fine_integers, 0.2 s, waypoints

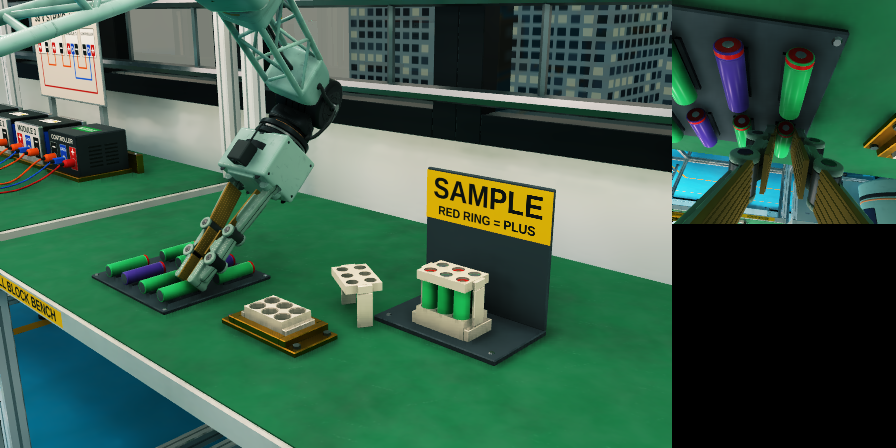R 563 -674 839, 0 71 -71, -100 0 0, 20. Camera -346 -86 1231, 69 -67 -29, -70 -71 -2
56302,-67354,83868,-17548,17598,7271,1963

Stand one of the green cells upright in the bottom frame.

56144,-67462,84869,-17632,17885,7255,1427
